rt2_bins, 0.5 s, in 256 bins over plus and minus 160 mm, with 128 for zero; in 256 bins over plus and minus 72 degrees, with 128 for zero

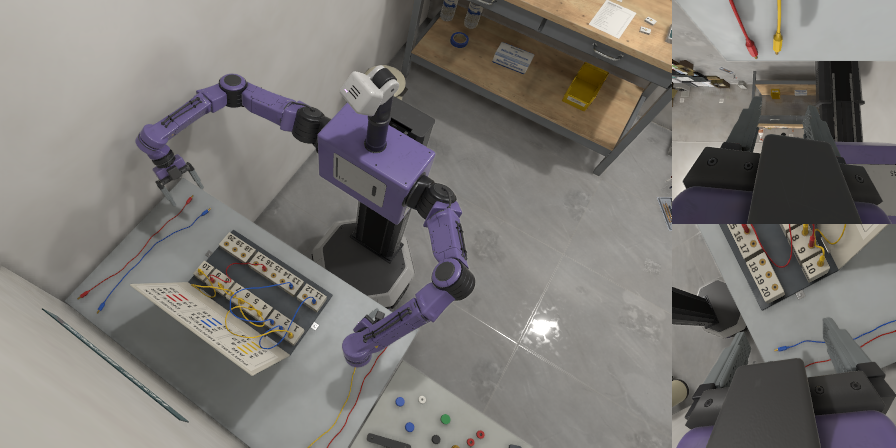R 475 -448 1091, 14 51 -85, 97 -26 0, 93. L 408 300 965, -73 -1 -68, -11 -99 12, 54. Base. Camera 829 405 2477, -36 -25 -90, -59 81 1

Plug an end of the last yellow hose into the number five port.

0 128 128 128 128 128 128 1 129 130 109 134 135 129 107 128 128 128
